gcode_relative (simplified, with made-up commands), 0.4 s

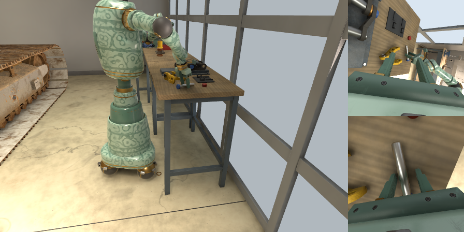R 344 -359 870, 25 6 -97, 24 -97 0, 46. L 380 -28 1122, 30 -71 -64, -14 -69 71, 51. Base. Camera -217 -1544 1281, 34 83 -44, 93 -37 2

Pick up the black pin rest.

T1 G91 G1 X10.5 Y8.3 Z33.5 A-0.1 B-0.3 C-2.0 S103.9
